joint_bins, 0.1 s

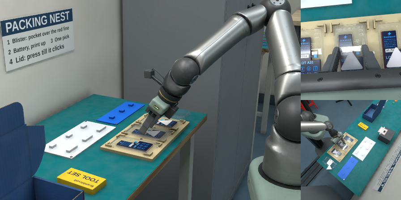R joints -89 -53 -88 140 -98 54 82, 442 -140 33, 49 -18 -85, -34 -94 0, 44. Torso joints 388. Camera 319 985 527, 9 -94 -34, -99 -10 1

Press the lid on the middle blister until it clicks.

129 128 129 128 129 128 127 102 128
